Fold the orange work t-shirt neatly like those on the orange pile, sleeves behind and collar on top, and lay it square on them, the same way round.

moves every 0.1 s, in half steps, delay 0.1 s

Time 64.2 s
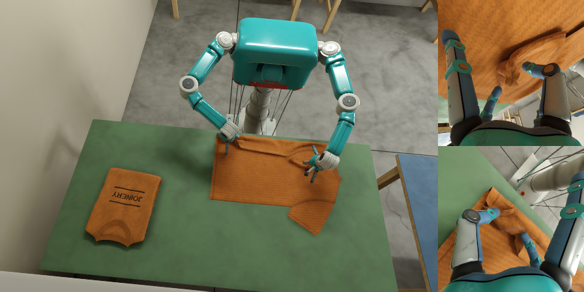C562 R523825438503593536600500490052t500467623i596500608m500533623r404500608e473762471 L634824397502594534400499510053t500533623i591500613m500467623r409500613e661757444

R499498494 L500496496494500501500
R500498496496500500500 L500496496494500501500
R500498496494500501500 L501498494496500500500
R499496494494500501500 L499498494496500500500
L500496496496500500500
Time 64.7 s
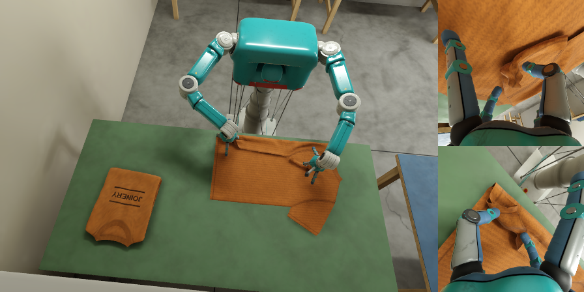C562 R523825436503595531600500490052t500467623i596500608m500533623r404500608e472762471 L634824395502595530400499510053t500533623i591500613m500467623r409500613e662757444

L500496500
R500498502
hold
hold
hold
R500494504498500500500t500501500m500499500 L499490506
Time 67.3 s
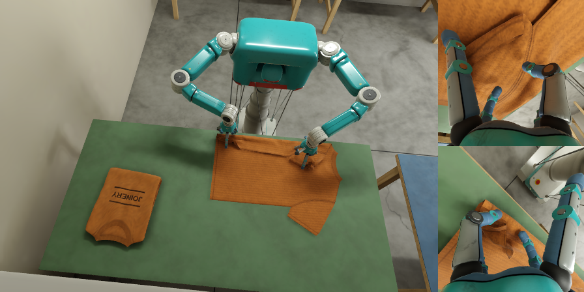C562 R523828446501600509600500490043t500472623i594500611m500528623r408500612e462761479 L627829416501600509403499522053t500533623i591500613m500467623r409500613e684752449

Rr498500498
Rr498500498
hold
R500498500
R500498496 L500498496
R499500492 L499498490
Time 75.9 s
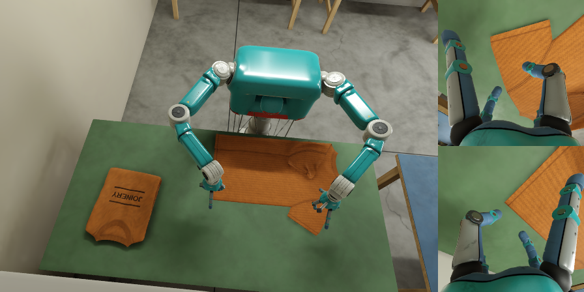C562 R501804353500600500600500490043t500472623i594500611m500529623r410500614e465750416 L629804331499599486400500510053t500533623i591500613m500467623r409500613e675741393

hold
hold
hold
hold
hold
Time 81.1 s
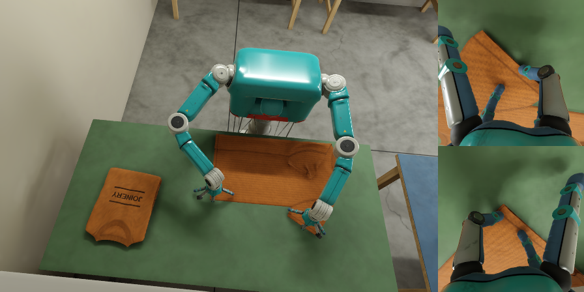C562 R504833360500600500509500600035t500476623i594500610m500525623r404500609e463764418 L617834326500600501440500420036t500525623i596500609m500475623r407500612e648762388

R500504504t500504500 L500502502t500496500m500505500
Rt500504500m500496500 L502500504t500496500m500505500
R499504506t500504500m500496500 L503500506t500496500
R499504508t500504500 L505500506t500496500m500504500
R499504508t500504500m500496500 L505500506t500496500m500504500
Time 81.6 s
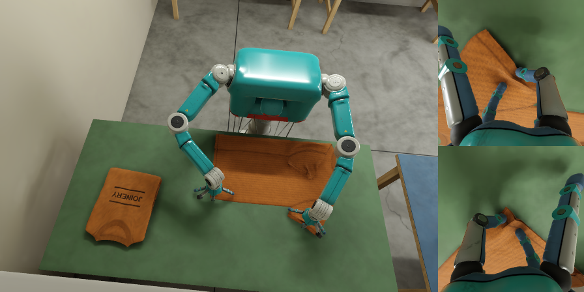C562 R504833361500600500509500600022t500482623i594500611m500518622r404500609e462764418 L617834326500600501440500420023t500518623i596500609m500482623r407500612e650761388

R501502508t500504501m500497501 L505500506t500496500m500504500
R501502508t500504501m500497501 L505500506t500496500m500504500
R499504508t500504501m500497501 L505500506t500496500m500504500
R499504510t500505500m500496500 L505500506t500496500m500504500
R499504510t500505500m500496500 L505500506t500496501m500504501
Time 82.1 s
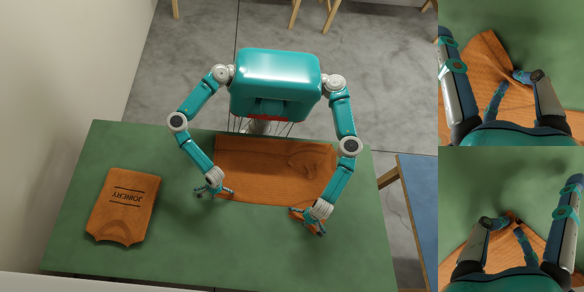C562 R504833362500600499509501600010t500489623i594500611m500513623r404500609e461764419 L618834327500600500440500420012t500512623i596500609m500487623r407500612e653761388

R499504510t500505500m500496501 L505500506t500496501m500504501
R499504510t500505500m500496501 L505500508t500495500m500504500
R501504510t500506499m500495500 L505502508t500494500m500505500
R501504510t500501499m500495500 L505502506t500494500m500505500
Rm500494500 Lt500494500m500505500
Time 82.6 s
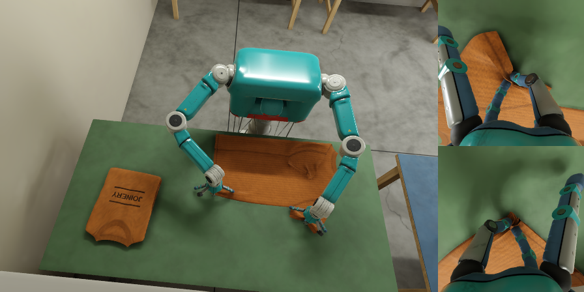C562 R504833364500600499509501600002t500493624i594500611m500509624r404500609e461764420 L619834328500600500440500420002t500507624i596500609m500492624r407500611e655760388

Rm500493500 L503502506t500499499m500507501
R498506504t500508496m500490496 Lt500495497m500508500
Rt500522487i500500499m500475480r502500502 Lt500481489i499500501m500523485r498500498
Rt500533475i498500502m500463461r504500504 Lt500468477i496500503m500535465r501500500
Rt500535470i495500504m500460454r505500504 Lt500461467i494500505m500541449r503500503
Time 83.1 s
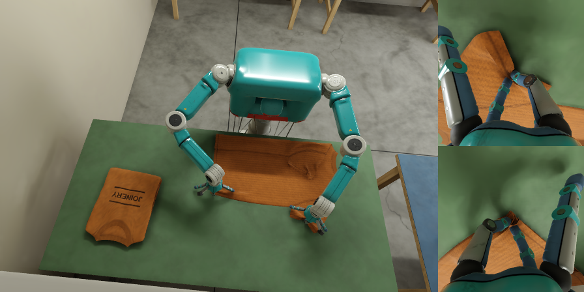C562 R504833364500600499509501600000t500492624i592500612m500506624r405500610e460764420 L619834329500600500440500420000t500507625i595500610m500494626r408500612e656760388

Ri495500504r505500504 Li494500505r504500503
Rt500533471i495500503r505500504 Lt500464468i495500504m500543450r504500503
Ri496500503r505500504 Li495500504
Ri497500502r506500504 Li495500503r504500503
R500502504i496500503r506500504 L503498506i496500503r502500502
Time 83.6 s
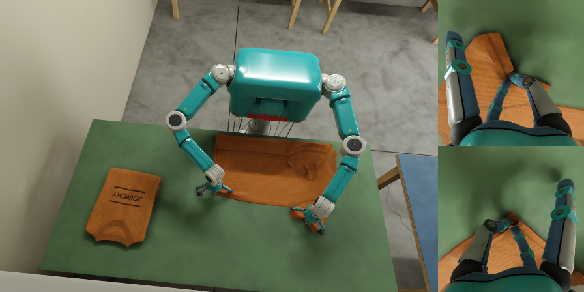C562 R504833364500600499509501600000t500492624i586500617m500506624r413500616e460764420 L619834329500600500440500420000t500506625i587500616m500493625r414500617e656760388

R498498504i498500501 L503490508500498500500
R499494506r505500503 L503478512i496500502
R499488506 L502468516500496500500i499500501
R501482508500498500500 L502462520500496500500
R501482508r502500501 L502462524500494500500i498500501
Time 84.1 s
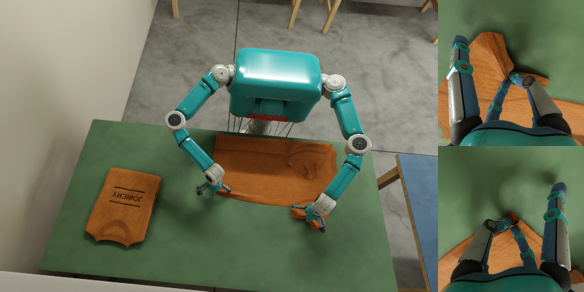C562 R504831365500600500509500600000t500492624i580500620m500506624r419500620e459763420 L620828332500600500442500419000t500506625i584500618m500493625r417500619e661755388

R501484510498500500500i504500497r502500501 L505464528498492500500i499500500
R501484510494500501500 L503466530498488498500
R501484512492500501500r502500501 L504466534496488498500i498500501
R501486512494500501500 L504468536496488498500i496500502
R501488514494500501500 L504470538496486498500
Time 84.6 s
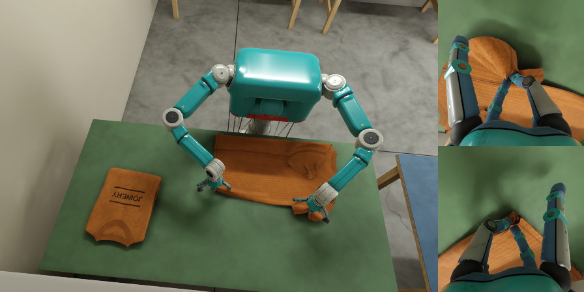C562 R504828368500600495509505600000t500492624i580500621m500506624r421500621e457761423 L621819340501600497450498413000t500506625i581500620m500493625r417500619e670748391

R499490514492500501500 L504474540498486498500
R499490514492500501500r501500500 L504478540496486498500i497500501
R501490514492500501500 L504480540494486499500
R501492514490500501500r501500500 L502482540492488499500i497500501
R502494516488500501500r502500501 L502482542490488497500
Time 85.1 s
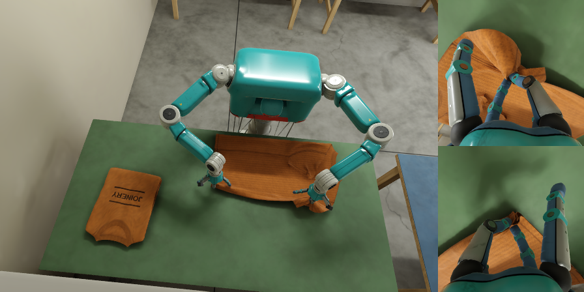C562 R505826371499599488509513599000t500492624i580500621m500506624r423500621e453759426 L622814350503600492462494408000t500506625i576500621m500493625r417500619e678742394

R502494516486500501500 L502482542490486497500e519476512
R502492516486500499500 L504484542489486495500e515476510
R500494516486500499500m500460455 L505488544487486495500e511480509
R499494514486500501500 L503488544488486497500
R501496514488500501500 L502490542490488497500
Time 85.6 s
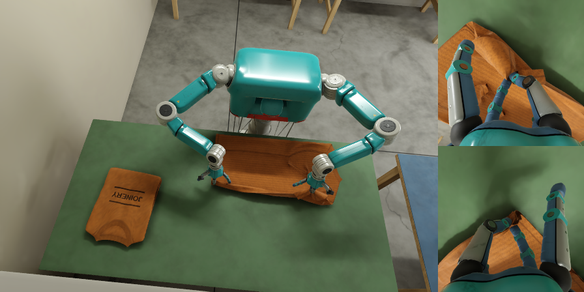C562 R505825374498597475508525596000t500492624i580500621m500506623r425500622e449759430 L623811361509598482474484405000t500506625i575500622m500493625r417500619e682736397

R501494512488500501500 L504492538492490497500
R501496512490500501500 L501494530492492497500
R501498508494500501500 L500496522494494499500
R500498504 L501496512498496498500
hold
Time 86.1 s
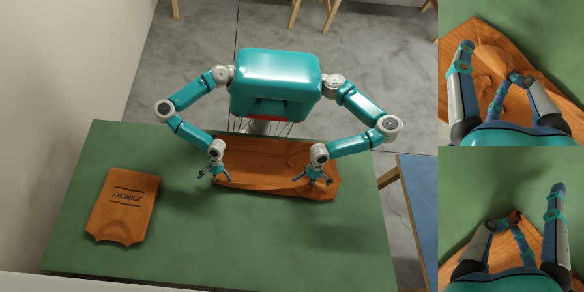C562 R505824376497595468508532594000t500492624i580500621m500506623r425500622e447759432 L623810368512596476480479404000t500506625i575500622m500493625r417500619e683735398

L500498502
hold
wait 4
R500498504496500500500 L501500508496498500500
R501498508494500501500 L500502516494494501500
R501498512494500501500 L503504526492492501500
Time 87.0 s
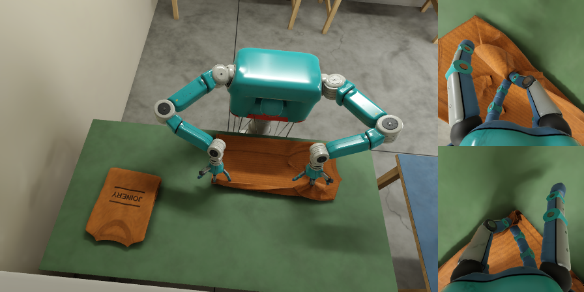C562 R505824376497594466508534594000t500492624i580500621m500506623r425500622e447759433 L623810369513596475481478404000t500506625i575500622m500493625r417500619e683735398

R501498512492500501500e495496507 L503506532490490499500
R501500512488500501500 L504508536488488499500
R499500512486500501500 L502512540486488499500
R500500516488500501500 L502514542486486499500
R502500516488500501500 L502514540486486499500
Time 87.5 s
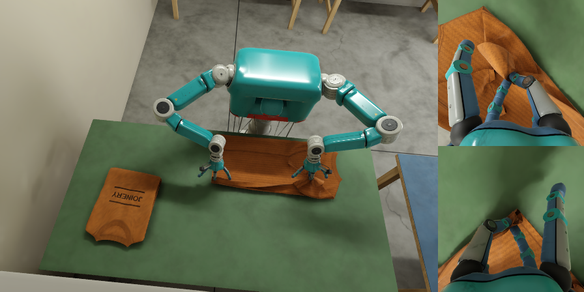C562 R505825379496590458508543590000t500492624i580500621m500506623r425500622e445760436 L624813377516593466491467406000t500506625i575500622m500493625r417500619e683737397

R501500514488500501500 L502514538486486497500e478512486
R501502514488500501500 L504514538486486497500
R501502514488500499500 L502514538486486499500
R501502514488500499500 L504518540488486501500
R501500512490500501500 L502518536488488501500
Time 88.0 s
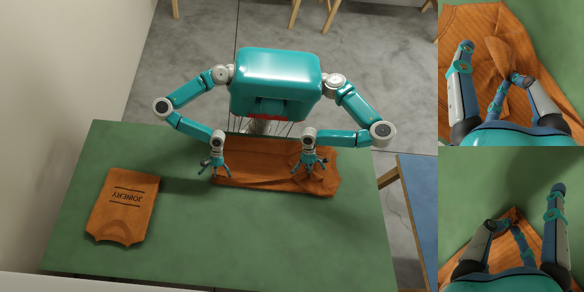C562 R506825382496585448507552585000t500492624i580500620m500505623r425500622e444762439 L625818387522587457502455411000t500506625i575500622m500493625r417500619e677743393

R501502512492500501500 L502518536490488503500
R501502512492500501500 L504518536490488503500
R501502514492500501500 L504520536490488503500m500543451e475536491
R501502514492500501500 L501520532490490503500e471528489
R499502510494500501500 L499518528492492503500e448486483
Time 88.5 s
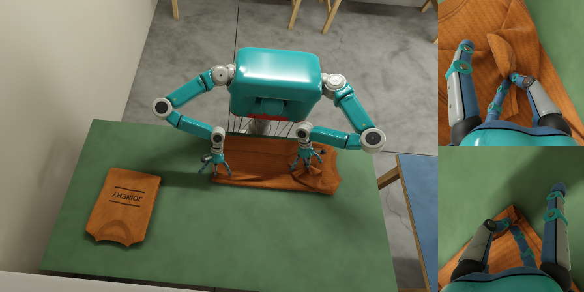C562 R506827385495581441507559581000t500492624i580500620m500505623r425500622e443766441 L626823397525584451513447416000t500506625i575500622m500493625r417500619e671752391

R499500506496500500500e498504504 L497514524494494503500e412434481
R499502506496500500500e500502502 L502508516496494500500e396408489
L507502507e433434497
hold
L502498502
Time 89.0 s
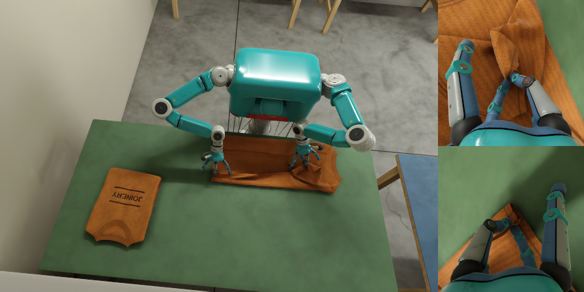C562 R506827386495579438507562578000t500492624i580500620m500505623r425500622e442766441 L626826401526582449518444419000t500506625i575500622m500493625r417500619e653737388

hold
hold
hold
hold
hold
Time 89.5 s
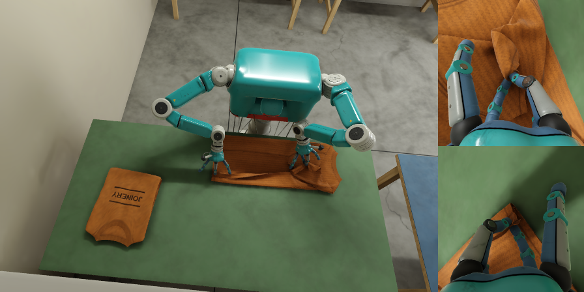C562 R506827386495579439507562578000t500492624i580500620m500505623r425500622e442766441 L626826401526582449518444419000t500506625i575500622m500493625r417500619e653737388

R501498506 L500498504e480488502
R501498510 L501498508500498498500e462476502
R500498516 L499496514502498496500e446470506
R500496520 L500496516504498496500e439464510
R502496524 L500498518504498496500e433462513
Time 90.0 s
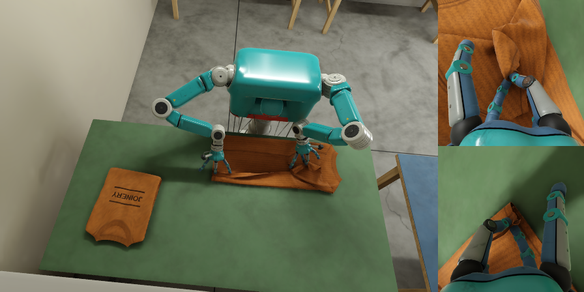C562 R506827389495579439507562579000t500492624i581500620m500505623r425500622e442766442 L626826403528582450517445419000t500506625i575500622m500493625r417500619e643731389

R502498524 L500498518504498496500e433468517
R502498524 L500498518504498496500e443474516
R502498522 L500496516502498496500e451482515
R502498516 L501498514502498496500e463488512
R501496512 L501498510e477494508
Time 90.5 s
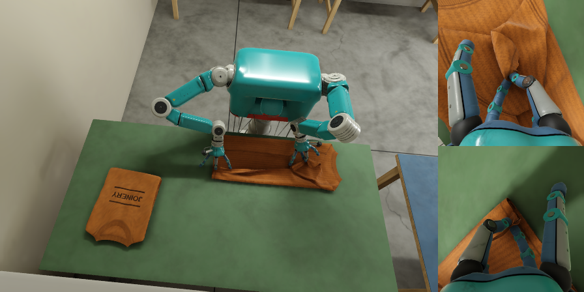C562 R507827394495579439507562578000t500492624i581500620m500505623r425500622e441767444 L626826407532582452516446418000t500506625i575500622m500493625r417500619e628724393

hold
L500496502
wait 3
R500498502
Rt500530475i502500499m500464462r498500499 Lt500468472i502500499m500540457r497500498
Rt500513488i510500493m500482483r490500495 Lt500486487i509500495m500522480r493500495
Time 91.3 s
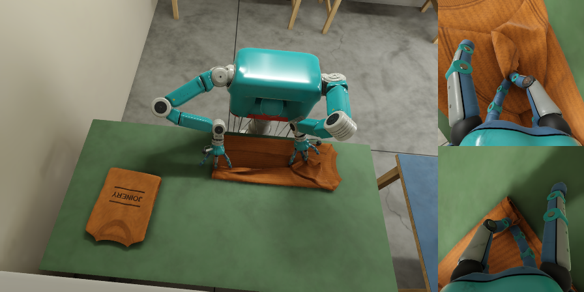C562 R507827395495579439507562578000t500492624i581500620m500505623r424500622e441768444 L626826408533582453516446417000t500506625i575500622m500493625r416500619e627724394

Rt500491498i514500490m500509498r488500493 Lt500511497i515500492m500494495r489500492
Rt500483500i511500492m500520501r482500488 Lt500519499i516500490m500482499r491500493
Rt500481501i507500494m500523502 Lt500522500i513500491m500479500
Rt500487501m500517502 Lt500514501i506500495m500483502
Rt500496500i503500497m500507501r496500496 Lt500504500i506500495m500493501r497500497
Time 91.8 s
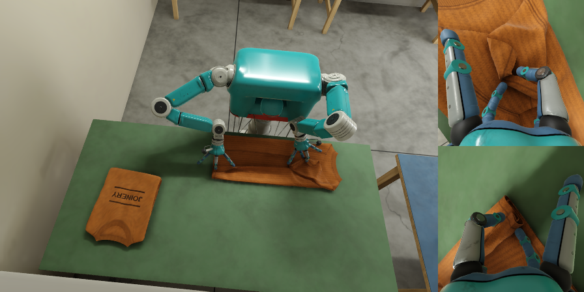C562 R507827395495579439507562578036t500474623i591500613m500524623r405500610e441768444 L626826408533582453516446417037t500526623i593500612m500476622r408500612e627724394

Ri506500494 Li503500497r497500497
Rt500501500m500499500 Li503500497r497500497
Rt500501500m500499500r498500498 Lm500501500
Rr498500498 Li502500498
Ri503500497r498500498
Ri503500497
Rr498500498
Rr498500498
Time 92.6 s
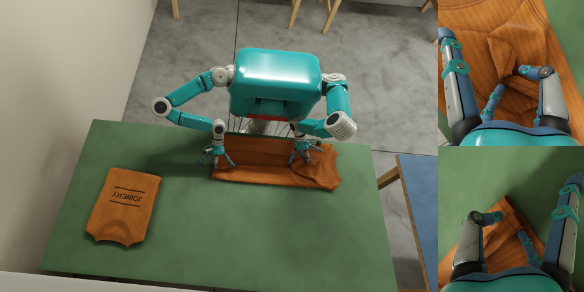C562 R507827395495579439507562578037t500475623i593500611m500525623r408500612e441768444 L626826408533582453516446417038t500526623i594500611m500475623r409500613e627724394

Rr496500496
R500492500e499510508 L500494502
R500480500e499526526 L500482502e517496492
R500464502e500528538 L500464502e541494484
R500452502e504520540 L500452502e562498479
R500444500e506512536 L500444502e574504480
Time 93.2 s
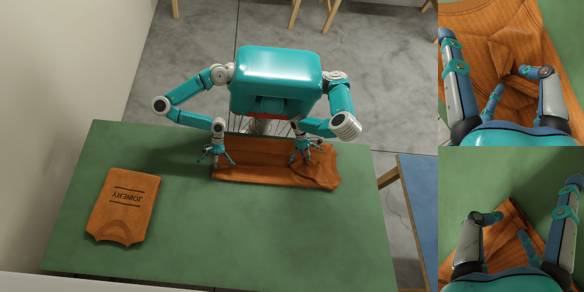C562 R507820395495579439507561579037t500475623i593500611m500525623r408500612e441772451 L626820408533582453516446417038t500526623i594500611m500475623r409500613e635722391

R500448500e509506529 L500450500e569508485
R500454502e511502525 L500456500e557510490
R500460502e511502525 L500460502e550514493
R500462502e515506527 L500462502e546516495
R502472502e517510530 L500472502e534516498
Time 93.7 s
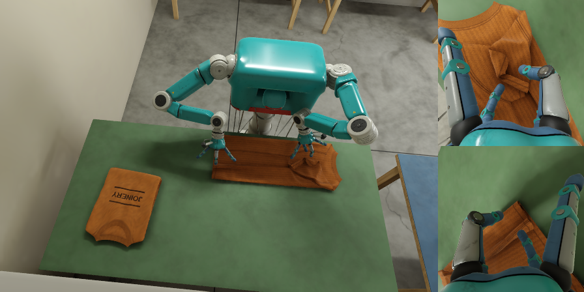C562 R507809395495579439507561579037t500475623i593500611m500525623r408500612e444773458 L626808408533582453516446417038t500526623i594500611m500475623r409500613e651725389

Re517520526 Le520514500
hold
hold
hold
R500496500
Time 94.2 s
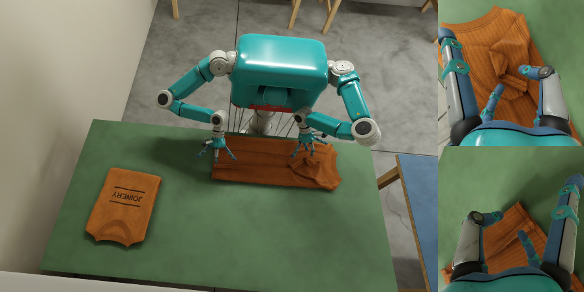C562 R507808395495579439507561579037t500475623i593500611m500525623r408500612e446775461 L626806408533582453516446417038t500526623i594500611m500475623r409500613e654726389

R500496500500502498500t500496500m500504500 L500496502500502500500t500504500m500496500e492492501
R500496500502506498500 L498498498504506500500e466446502
R502498498506510495500m500504500 L501498494506510499500m500496500e433404511
R504498496507516491500 L503496492508516499500e418384523
R506498495509520489500 L505494489512522499500e429396532
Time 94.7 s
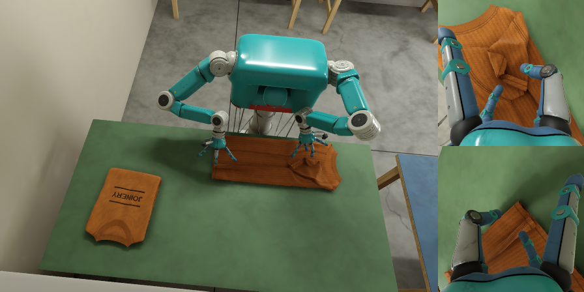C562 R507808395493581442515558580045t500471623i593500611m500529623r408500612e448777459 L626807406529584454510449414045t500529623i594500611m500471623r409500613e641709391

R507498493511524487500 L507496485516524496500e461422528
R507500491512526485500 L507498485516526498500e504452516
R507500491514528484500 L505498485516530498500e539478504
R505500493514528484500e518506476 L505498485516530498500e560492500
R505500493512528485500e507494473 L504500483516528498500e566496499
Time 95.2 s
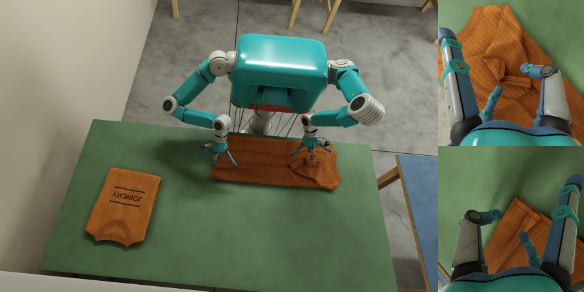C562 R509808393493588454542545579045t500471623i593500611m500530623r408500612e453781454 L627807402520590460486462408046t500529623i594500611m500470623r409500613e644697395

R505500493513528487500e503486474 L504500483516528498500e564498501
R505502493513528487500e503484474 L504500483516530498500e561498504
R505502491512528485500e502484478 L505500485516530498500e555498506
R505502493512528485500e502486480 L505500485516528498500e551500509
R505502493512526485500 L505498485516528498500e547500509
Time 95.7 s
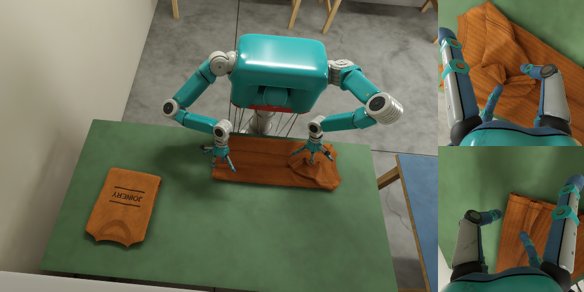C562 R510810391495594466567528569045t500471623i593500611m500530623r408500612e454777447 L628808398512595470461477411046t500529623i594500611m500470623r409500613e659697396

R505502493513526487500e507494485 L505500485514530499500e541502508
R505502493511528489500e504488481 L505500485512532499500e537504506
R505502493509528493500 L505500485512532497500e535506506
R506504495510526495500e508494481 L505502485510534497500e533508507
R506504495510526497500e506488479 L505502485508534499500e531510505
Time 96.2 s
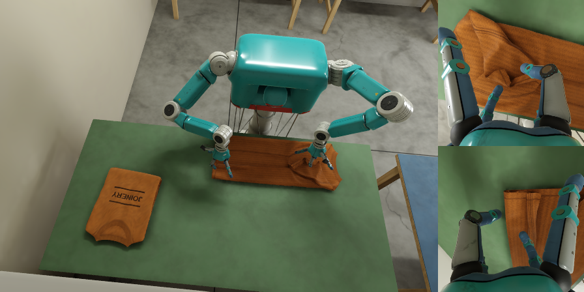C562 R512811389497597477585515551045t500471623i593500611m500530623r408500612e456776443 L629809394506598479436488424046t500529623i594500611m500470623r409500613e669698398

R503504494510526497500 L507502487508534499500e527510505
R505504493510526495500e508492483 L505504487510532499500e525512505
R506506495508528495500e502488482 L505504487510532499500e524514503
R506506495508526495500 L505504485508534499500e523516504
R504506496510526495500 L507504485508534499500e523516504
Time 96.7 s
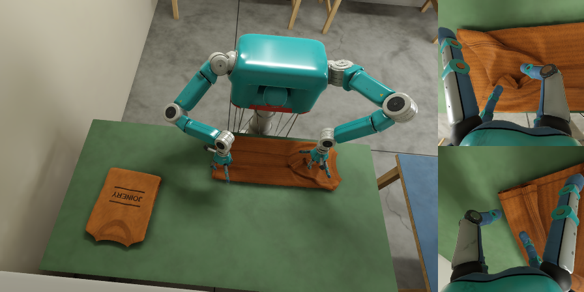C562 R513813387496599486595508529045t500471623i593500611m500530623r408500612e458773438 L631810390501599486416494446046t500529623i594500611m500470623r409500613e676701400

R504506496510528495500 L507506487510534497500e520520502
R505508493508526497500 L505506487510534497500e518522500
R505508493508526497500 L505506487508534499500e518522500
R506506495508526495500 L505506487508532499500e516522500
R504508498508524495500 L507506489508530499500
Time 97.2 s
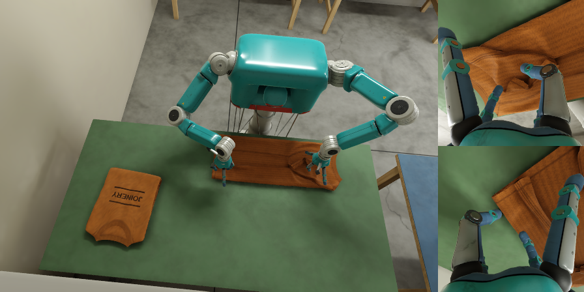C562 R514816386498600495600502505045t500471623i593500611m500530623r408500612e463776436 L632813386500600495403498474046t500529623i594500611m500470623r409500613e681707400

R504506498508522497500 L505506491508528499500
R502504498506516497500 L503504492506522499500
R502502498504510498500 L502502496504514500500
R500500500502506500500
R500498502500502500500 L500498502500502500500
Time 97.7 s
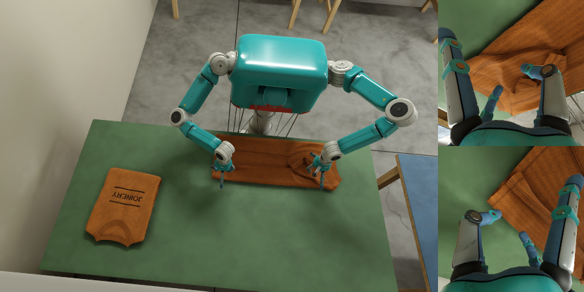C562 R515818385500600500600500491045t500471623i593500611m500530623r408500612e465778436 L633814385500600500400500491046t500529623i594500611m500470623r409500613e681708400

hold
hold
R502500502t500495500m500505500 L494502501t500505500m500495500
R504502502t500488500m500512500 L490506501498502500500t500507500m500493500
R504508502 L484512504498504500500
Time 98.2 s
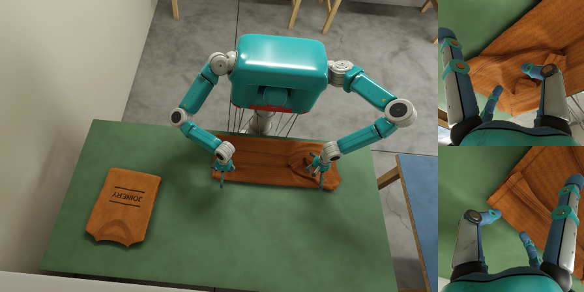C562 R515818385500600500600500491054t500466623i593500611m500534623r408500612e465778436 L632815385500600500400500492053t500533623i594500611m500467623r409500613e680709399

R506510501 L481516506498506500500
R506514503t500497500 L481520506498506500500
R506516503 L483522506496506500500
R507518505 L485524508496506500500
R507520505 L487526509498506500500
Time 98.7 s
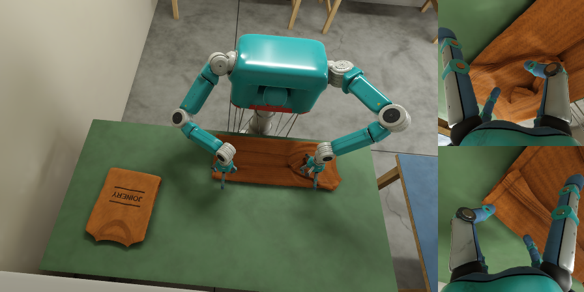C562 R517823386500600500600500491069t500459623i593500611m500541623r408500612e466780436 L627821386499600497400499497060t500536623i594500611m500464623r409500613e675714395

R505524506 L493528511498506500500
R503526508 L497530512
R501522512 L499526514
R502518516 L498520518e487514493
R502510518 L499512524e489508495
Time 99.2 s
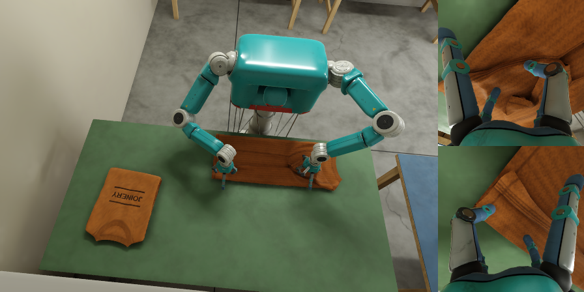C562 R518830388500600500600500491069t500459623i593500611m500541623r408500612e467783439 L626829389499600497400499500060t500536623i594500611m500464623r409500613e673720393

R502504518 L501504528e502508500
R502500520 L504500534
R502498522 L504498536
R500496522 L502498538
R500498522 L502498538
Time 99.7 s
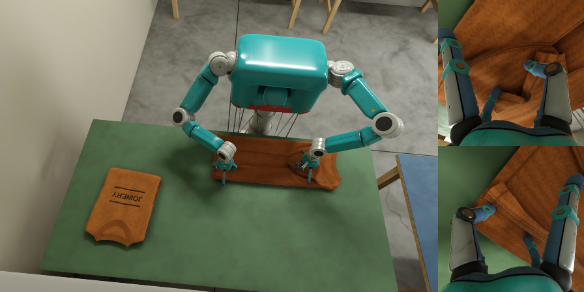C562 R518831393500600500600500491069t500459623i593500611m500541623r408500612e465784442 L626830398499600496400499500060t500536623i594500611m500464623r409500613e674722394

R502498522 L502498536
R502498520 L500498534502500500500
R502498520 L500498534
R502498520 L500500534502500500500e494506497
R502498520 L502500534502500500500e494504497
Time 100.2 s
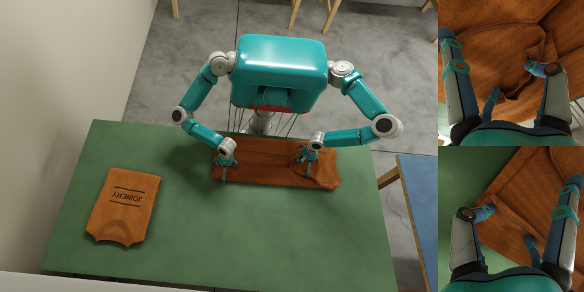C562 R518831398500600500600500491069t500459623i593500611m500541623r408500612e464785445 L626830407499600498400499500060t500536623i594500611m500464623r409500613e675724394

R502498520 L500498534502500500500e496510498
R500498522 L502498536504500498500e500516500
R500496522 L500498534e502514500
R502498522 L500498536502500500500e500518500
R502498524 L500498538502500500500e500514498
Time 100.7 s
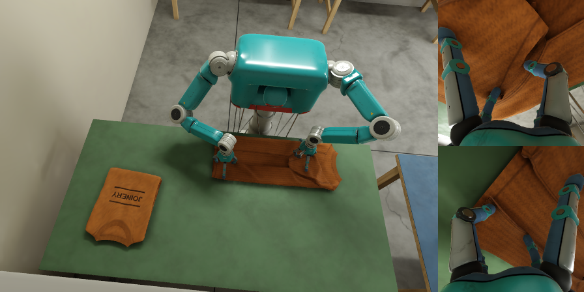C562 R519831404500600500600500491069t500459623i593500611m500541623r408500612e462787448 L626830416500600500400500500060t500536623i594500611m500464623r409500613e675728393

R502498524 L500498538504500500500
R502498524 L500498538504500500500
R502498524 L498498536
R502496522 L499496530504500500500
R500490520 L498490522508500499500
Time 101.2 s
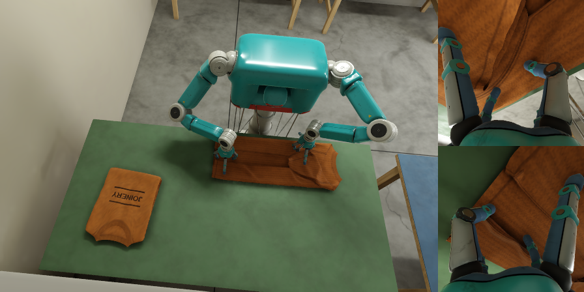C562 R519831410500600500600500491069t500459623i593500611m500541623r408500612e461787452 L626830426500600503400500500060t500536623i594500611m500464623r409500613e674732393

R500484518 L497482514510500499500
R501472514 L497472510512500501500
R501464512e500498496 L499464506512500501500e498456500
R501462512e497494492 L500462502510500499500
R501464512e495492492 L500464498
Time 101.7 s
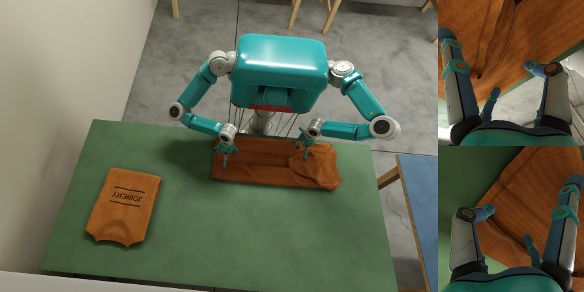C562 R520824414500600500600500491069t500459623i593500611m500541623r408500612e460786452 L625823428501599513400501500060t500536623i594500611m500464623r409500613e673724393

R501466512 L499468492
R501468512 L499470488
R501468512e495488488 L498472484
R499472510e490482485 L498474484
R501478508e491482487 L498480484
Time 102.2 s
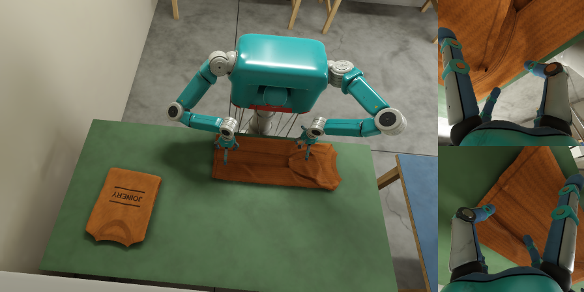C562 R520816416500600500600500491069t500459623i593500611m500541623r408500612e459783449 L625816425501599514400501500060t500536623i594500611m500464623r409500613e675715395

R500484504e493484489 L499486488
R500490502e495490494 L499492494
hold
hold
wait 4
L502498500
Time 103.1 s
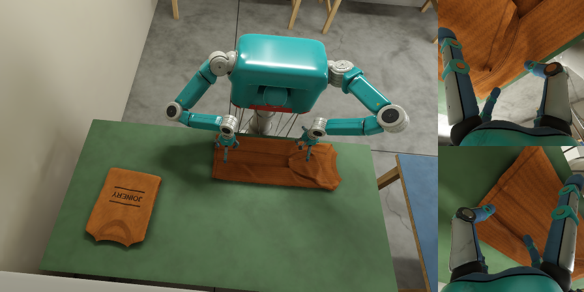C562 R520814417500600500600500491069t500459623i593500611m500541623r408500612e458781447 L625814423501599514400501500060t500536623i594500611m500464623r409500613e675713395

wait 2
R500498500
hold
B500500497
R500498502 B500500491
B500500483
